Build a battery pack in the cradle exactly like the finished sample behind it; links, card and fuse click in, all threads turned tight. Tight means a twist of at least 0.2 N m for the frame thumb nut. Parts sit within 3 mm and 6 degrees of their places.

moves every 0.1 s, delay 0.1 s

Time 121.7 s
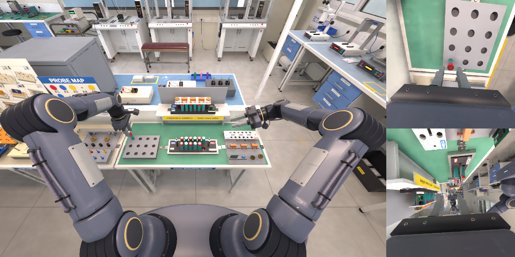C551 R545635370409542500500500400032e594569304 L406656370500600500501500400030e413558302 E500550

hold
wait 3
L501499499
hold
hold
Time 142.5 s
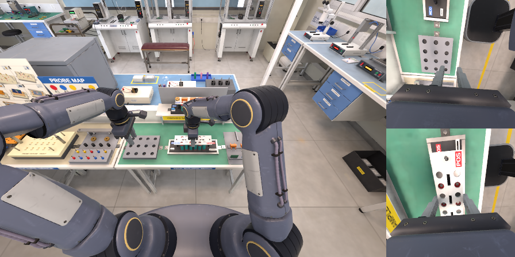C551 R496658358500600500501500400059e531552305 L428632341500600500500500400030e415540271 E500550

hold
hold
R501500499500500500510
hold
hold
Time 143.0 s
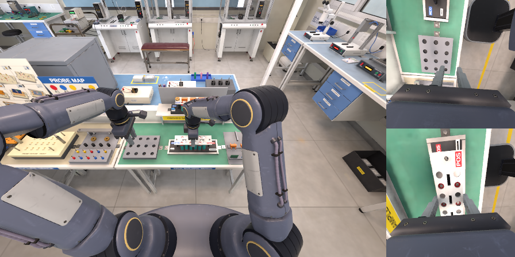C551 R496658358500600500501500400060e531552306 L428632341500600500500500400030e415540271 E500550

hold
hold
R500499499
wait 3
R504487498
R509475497500499500467
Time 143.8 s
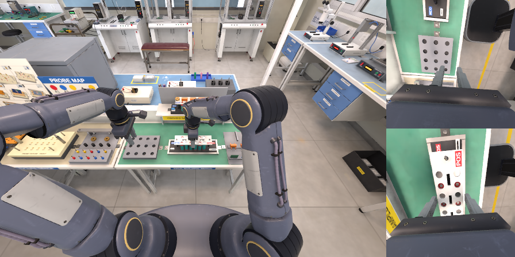C551 R496658358500600499501499400069e532552305 L428632341500600500500500400030e415540271 E500550

R525474494501495501500
R541483490500492500500
R554492488500491500500
R556498487500491500500
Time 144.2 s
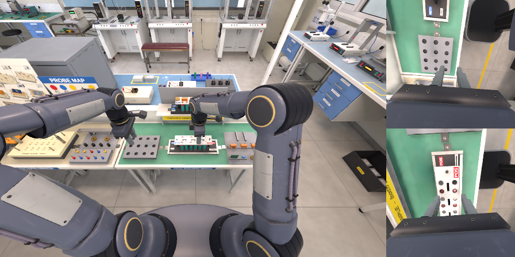C551 R508649356500600500508500400038e543546299 L428632341500600500500500400030e415540271 E500550

R558501487500490500500
R558504487500490500500
R557506487500490500500
R556509487500490499500
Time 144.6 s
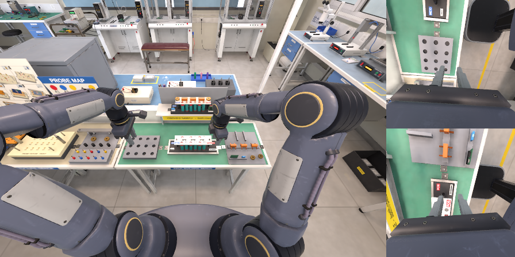C551 R531650351499600500522500402036e558543293 L428632341500600500500500400030e414540271 E500550

R557511487500490499500
R556512486500490500500e522500491
R556512487500490500500
R554513487500491500500
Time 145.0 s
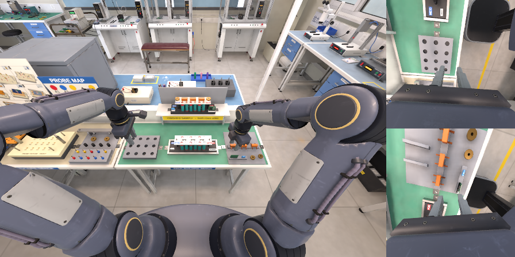C551 R551654346500600500534500406036e566543290 L428632341500600500500500400030e414540271 E500550

R553516487500491499500
R549520488500491499500
R533524492500494500500
R518526496500497500500
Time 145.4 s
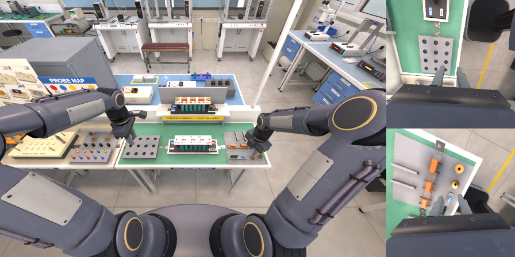C551 R575662341500600500547500412036e576546290 L428632341500600500500500400030e414540271 E500550

R506518498
hold
hold
hold
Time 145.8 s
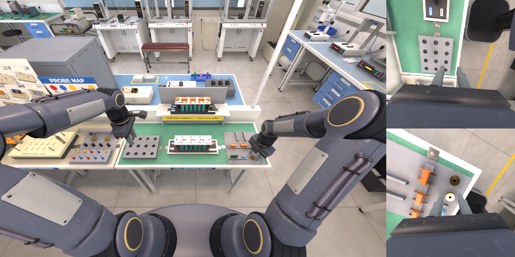C551 R578669341500600500549500413036e577548293 L428632341500600500500500400030e414540271 E500550

hold
R499504500500499500500
R499508500
R499511499500499500500
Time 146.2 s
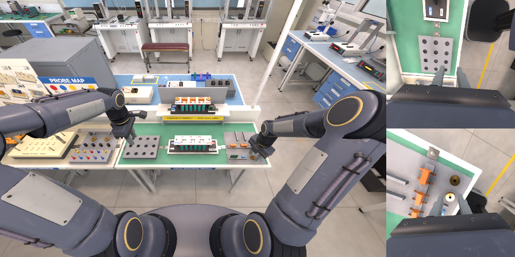C551 R577670341500600500549500413036e577548293 L428632341500600500500500400030e414540271 E500550

R499510499500499500500
R499506499
hold
hold
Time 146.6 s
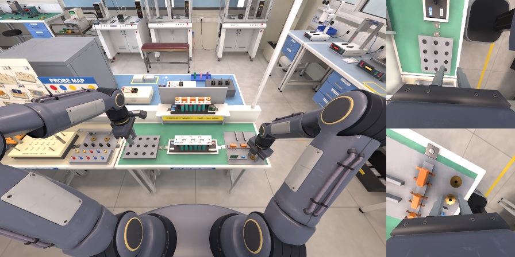C551 R577673341500600499550500414036e577550296 L428632341500600500500500400030e414540271 E500550

R500500499501500500464
hold
R500499499
hold
hold
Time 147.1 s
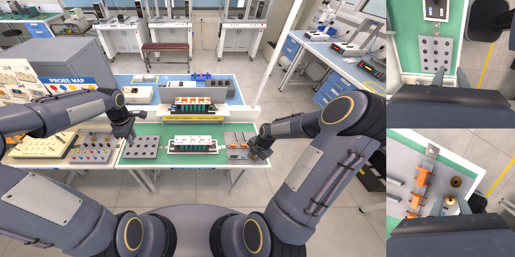C551 R577673341500600500550500414029e577550296 L428632341500600500500500400030e414540271 E500550

hold
hold
hold
R500492499
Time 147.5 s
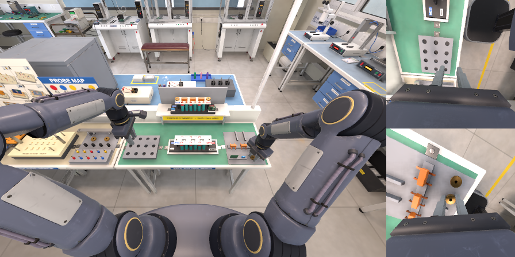C551 R577673341500600500550500414023e577550296 L428632341500600500500500400030e414540271 E500550

R497484500500499500500
R487477502500495500500
R475474503500490500500
R461475506500485500500
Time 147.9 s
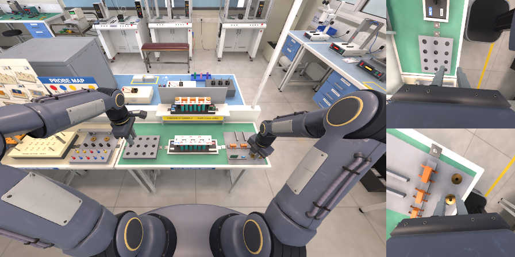C551 R575668341500600500553500415023e576547293 L428632341500600500500500400030e414540271 E500550

R452477507499482500500
R447479508499480500500
R447479508500480500500
R447480508501480500500e481497504
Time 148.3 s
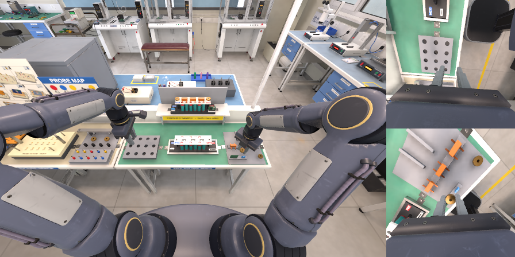C551 R555657344500600499574499432023e570544291 L428632341500600500500500400030e414540271 E500550

R446480509500480500500
R446483508500480500500
R447486509500480501500
R446490508500480501500
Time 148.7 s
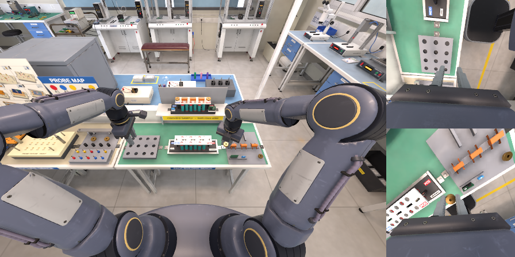C551 R533650348501600500590499456023e562544294 L428632341500600500500500400030e415540271 E500550

R444494509500480500500
R444498509500480500500
R444500509500481501500
R444500509500480501500
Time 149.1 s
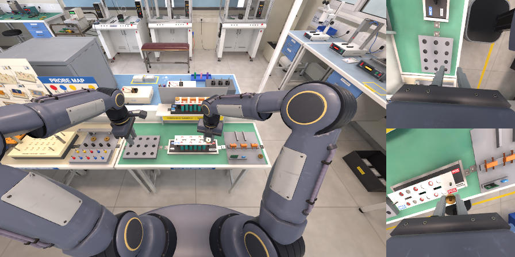C551 R513648352501600500598499479023e554547301 L428632341500600500500500400030e415540271 E500550

R445500509501480500500
R443500509501480500500e464517518
R444500508501481501500e463519516
R453500507500484501500
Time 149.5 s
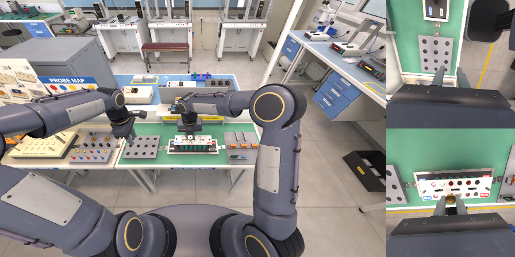C551 R490648356501600500600499508023e541554309 L428632341500600500500500400030e415540271 E500550

R465500505500487501500
R481500503
R494499500501497500500
hold
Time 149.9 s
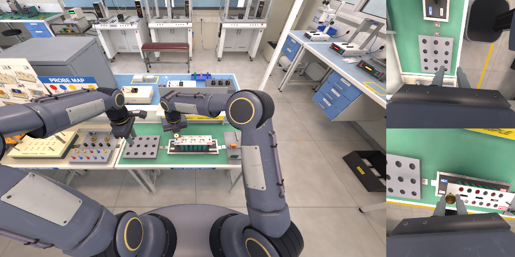C551 R474649358500600500597500526023e531560313 L429632341500600500500500400030e415540270 E500550

hold
hold
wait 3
R502499500
hold
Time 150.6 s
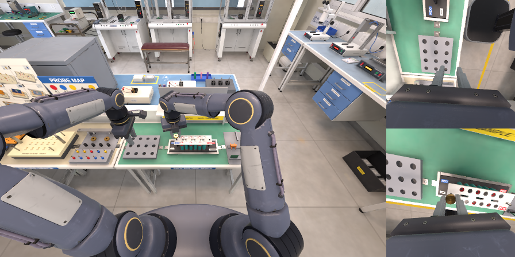C551 R474648358500600500596500526023e531560313 L428631341500600500500500400030e415540270 E500550

hold
hold
R501501498
R501503498
R501506499
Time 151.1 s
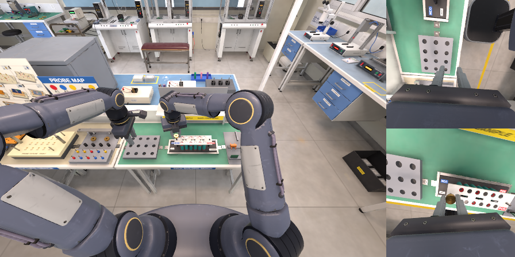C551 R474649358500600500596500526023e531560313 L428631341500600500500500400030e415540270 E500550

R501507499
R501506499
R501503499
hold
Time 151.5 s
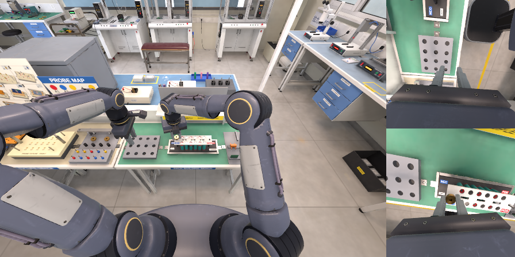C551 R475652358500600500596500526023e531561314 L428631341500600500500500400030e415540270 E500550

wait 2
R501501499
R501503499
R501504499
R501503499499504500500
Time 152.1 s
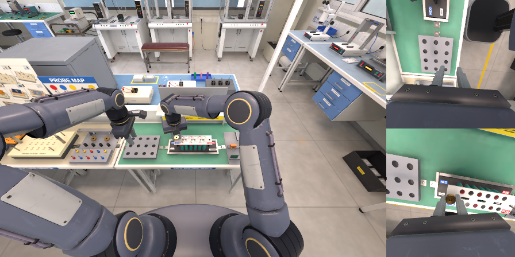C551 R475652358500600500596500526023e531561314 L428631341500600500500500400030e415540270 E500550

R501502499499524500500
R501501499500545500500
R501501499500558500500
R501501499500561500500
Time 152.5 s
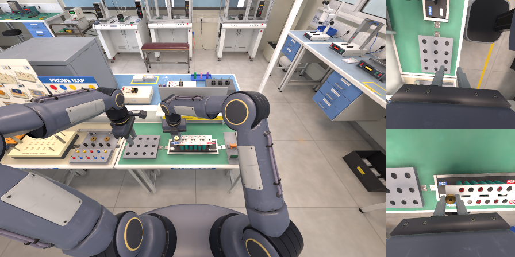C551 R474653358500600499600500497023e529561313 L428632341500600500500500400030e415540271 E500550

R501501499500560499500
R501501499500561499500e481495488
R501501499500561499500
R501501499500562499500
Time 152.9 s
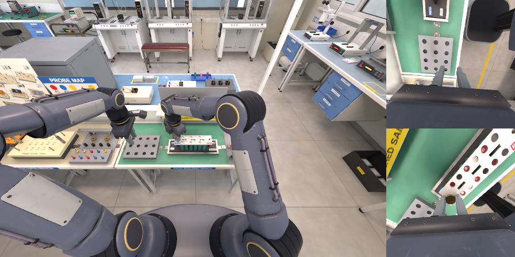C551 R474653358500600499564500423023e523558309 L428632341500600500500500400030e415540271 E500550

R501501499500562499500
R501501499500561500500
R501501499500560500500
R501501499500560499500
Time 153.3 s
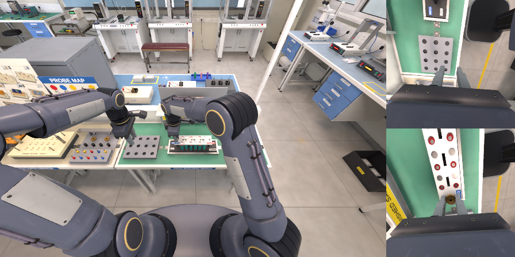C551 R474653358500600500473500404023e515557303 L428632341500600500500500400030e415540271 E500550

R501501499500560499500e480502488
R501501499500560500500
R501501499500560500500
R501501499500561500500
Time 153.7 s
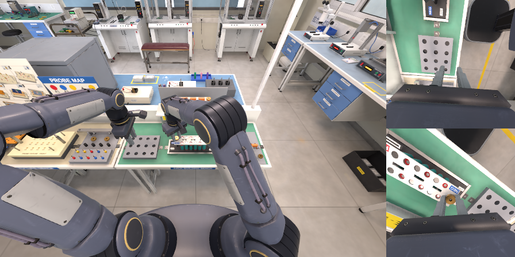C551 R475653358500600500416500446023e510557300 L428632341500600500500500400030e415540271 E500550

R501501499500561500500
R501501499500559499500e479507488
R501501499500561499500
R501501499500560500500
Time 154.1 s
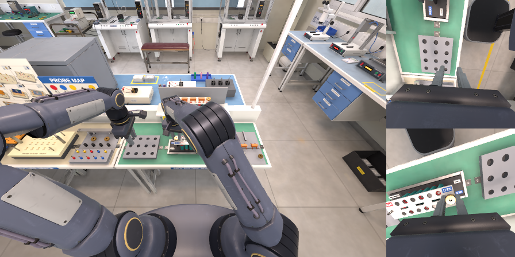C551 R475653358500600500407500537023e501559294 L428632341500600500500500400030e415540271 E500550

R501501499500561500500
R501501499500560499500
R501501499500560499500
R501501499500560500500e480512490
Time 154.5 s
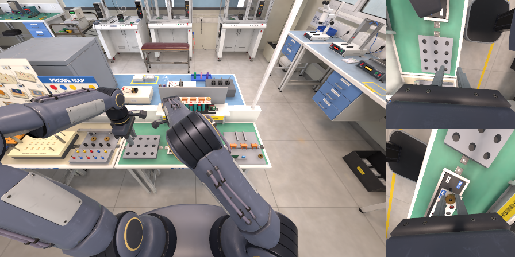C551 R475653358500600500466500594023e495562290 L428631341500600500500500400030e415540271 E500550

R501501499500562500500
R501501499500556500500
R501501499500536500500
R501501499500516500500
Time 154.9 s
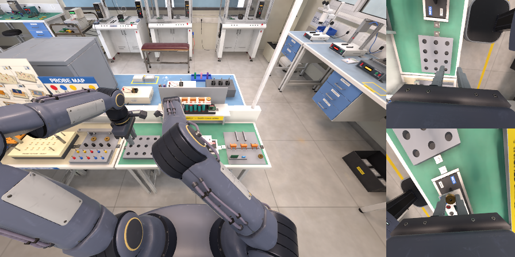C551 R475654358500600500537500593023e490565287 L429632341500600500500500400030e415540271 E500550

hold
hold
R501499499
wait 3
R501500499500500500511
R501501499500501500500
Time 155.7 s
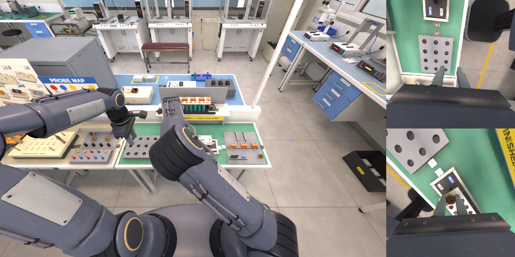C551 R475654358500600500550500587023e489566287 L429632341500600500500500400030e415540271 E500550

hold
R501501499500496500500
R501501499500476500500
R501499499500454500500
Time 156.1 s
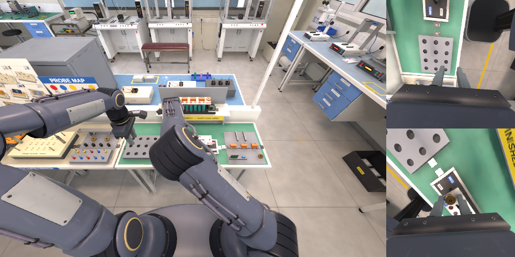C551 R475654358500600500540500592034e490566287 L429632341500600500500500400030e415540271 E500550

R501499499500442500500
R501499499500440500500
R501499499500440500500e514492509
R501499499500440501500
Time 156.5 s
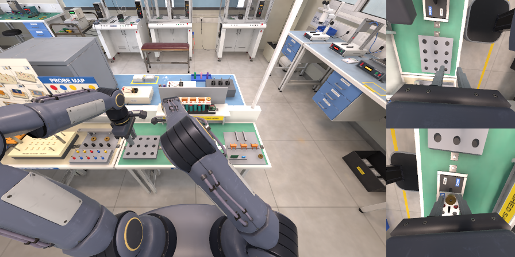C551 R475654358500600500469501595034e494562290 L429632341500600500500500400030e415540271 E500550

R501499499500440501500
R501499499500440500500
R501499499500441500500
R501499499500439500500
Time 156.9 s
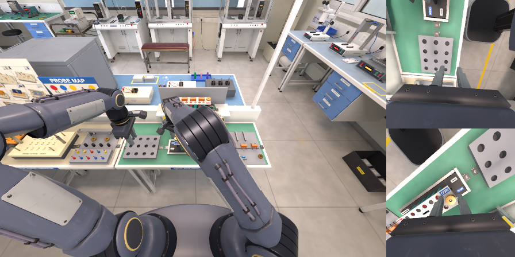C551 R475654358500600499404500529034e503558295 L429632341500600500500500400030e415540271 E500550

R501499499500441500500e515497510
R501500499500440500500
R501499499500440500500
R501499499500440501500
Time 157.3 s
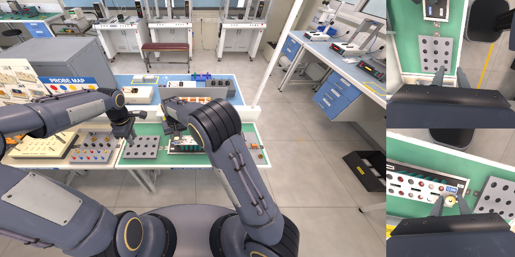C551 R475654358500600500409500458034e508557298 L429632341500600500500500400030e415540271 E500550

R501499499500440501500
R501499499500440500500e515501511
R501499499500440500500
R501500498500439500500
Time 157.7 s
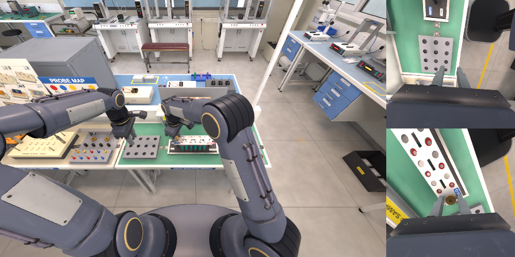C551 R474654358500600500481500402034e517557304 L428632341500600500500500400030e415540271 E500550

R502500499500440500500
R501499499500441500500
R500499499500440500500
R501499499500440501500e513505510
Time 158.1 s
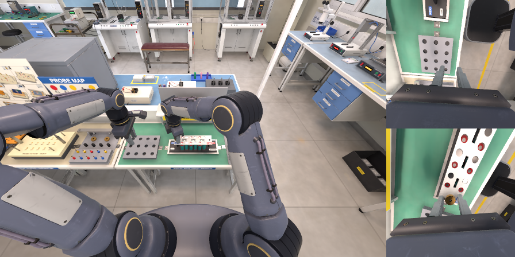C551 R475654358501600500563499422034e523559309 L428632341500600500500500400030e415540271 E500550

R501499499500441501500
R501499499500440500500
R501500499500441500500
R501500499500443500466
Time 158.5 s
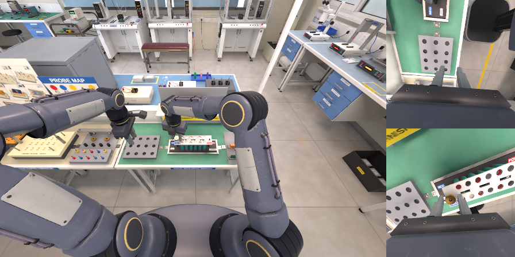C551 R475654358501600500600499494034e529561313 L428632341500600500500500400030e415540271 E500550

R501499499500463501500
R501499499500484501500
hold
R501500499500505500500
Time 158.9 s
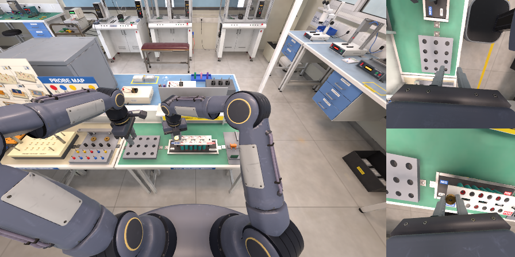C551 R475654358500600499596500527023e531562315 L428632341500600500500500400030e415540271 E500550

R501500499500525500500
R501500499500545500500
R501500499500558500500
R501500499500560499500e483493488
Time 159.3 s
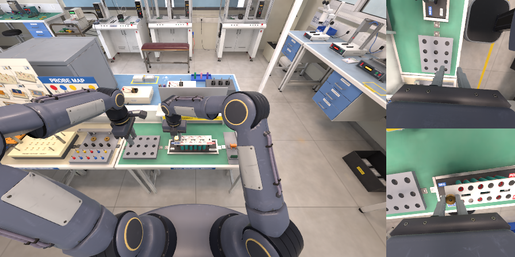C551 R475654358500600500597500474023e528560313 L428632341500600500500500400030e415540271 E500550

R501500499500560499500
R501500499500561499500
R501500499500560499500
R502500499500560500500
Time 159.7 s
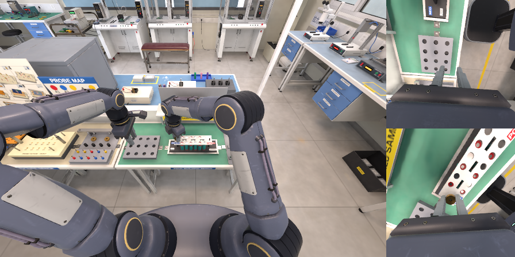C551 R474654358500600500545500411023e522558308 L428632341500600500500500400030e415540271 E500550

R502500499500560500500
R502500499500560499500
R502500499499559499500e480500488
R501500499500561500500
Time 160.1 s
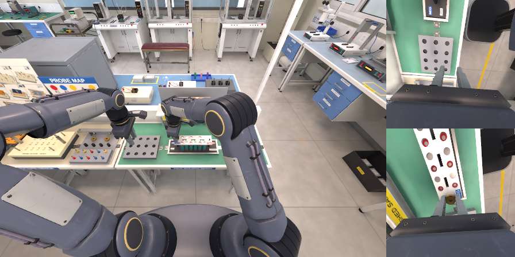C551 R475654358500600500474500404023e517557305 L429632341500600500500500400030e415540271 E500550

R501500499500560500500
R501500498500560500500
R501500498500560500500
R501500498499560500500
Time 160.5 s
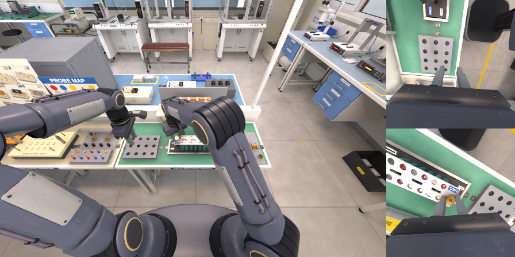C551 R475654358500600500410500457023e510557299 L429632341500600500500500400030e415540271 E500550

R501500498499559500500
R501500498500560500500
R501500499500560499500e480508489
R501500499500560499500
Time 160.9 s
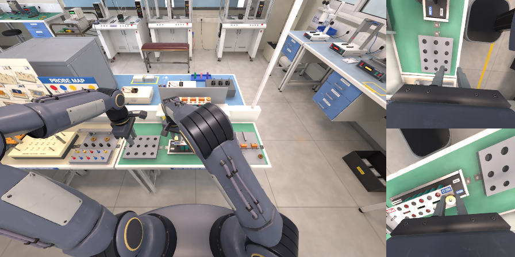C551 R475654358500600500408500539023e503558295 L429632341500600500500500400030e415540271 E500550

R501500499500559500500
R501500499500560500500
R501500499500560500500e481511490
R501500499500559500500
